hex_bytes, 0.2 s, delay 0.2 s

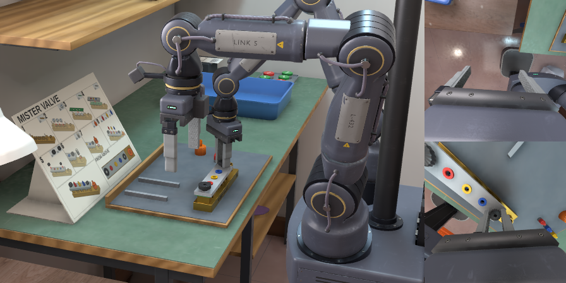R 43 745 1773, -1 100 0, -51 -1 86, 25. L -45 496 1214, 0 100 0, 31 0 95, 110. Base. Camera 1630, 1 36 93, 100 -2 0

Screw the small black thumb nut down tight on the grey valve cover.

7FC7F68017F1809DBED0B800800800800800800000800800800
